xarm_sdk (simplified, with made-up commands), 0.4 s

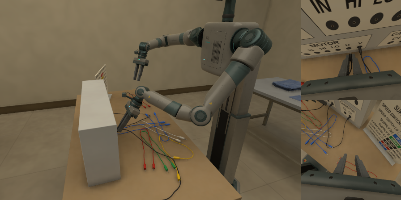R 494 -419 245, 31 18 -93, 50 -87 0, 34. L 712 11 79, 55 0 -83, 0 -100 1, 12. Base. Camera 826 902 646, -30 -87 -40, -95 32 1
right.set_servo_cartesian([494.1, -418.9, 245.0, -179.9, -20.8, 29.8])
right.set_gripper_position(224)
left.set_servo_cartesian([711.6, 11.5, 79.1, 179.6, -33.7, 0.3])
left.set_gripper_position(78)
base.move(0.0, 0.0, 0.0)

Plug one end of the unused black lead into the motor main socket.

right.set_servo_cartesian([494.4, -418.9, 244.9, -179.9, -20.8, 29.8])
left.set_servo_cartesian([716.2, 14.9, 77.9, 179.6, -33.6, 0.3])
left.set_gripper_position(2)
base.move(0.0, 0.2, 0.0)
